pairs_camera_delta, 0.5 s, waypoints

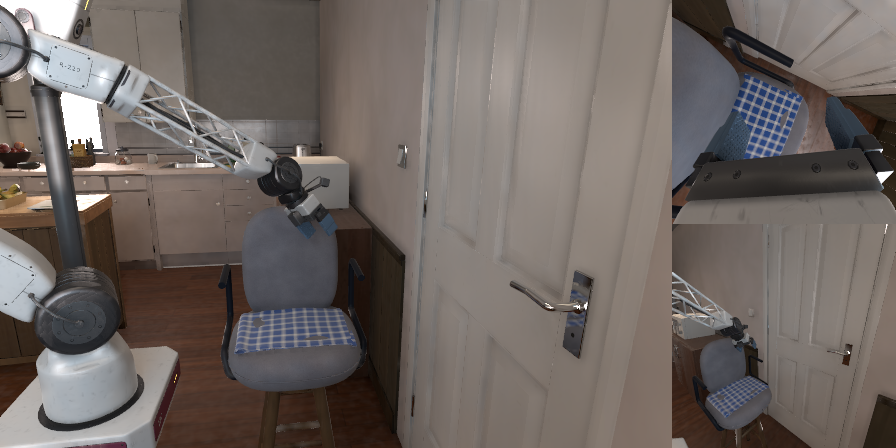R -46 18 1146, 56 76 34, 62 -11 -78, 94. Camera 1329, 1 -97 -25

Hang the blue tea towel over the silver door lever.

position x=+40 y=+181 z=+49 rotation rx=+17.5 ry=+25.9 rz=+11.0
